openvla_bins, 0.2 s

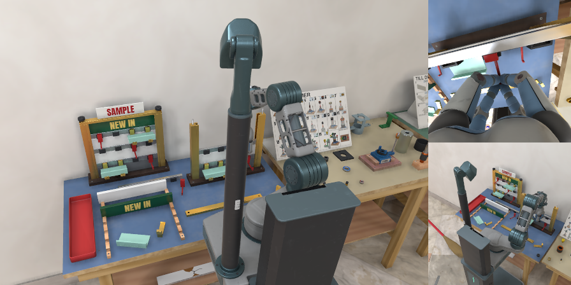R 118 58 1615, -4 86 51, 78 34 -52, 3, tips 0 -10 158, 12 0 158, 0 12 158, -10 0 158. Base. Camera 1096, 2 -83 -55

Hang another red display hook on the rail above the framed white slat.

128 130 130 130 128 128 0 128 128 128 128 128 128 128 128 128 128 128 128 128 128 128
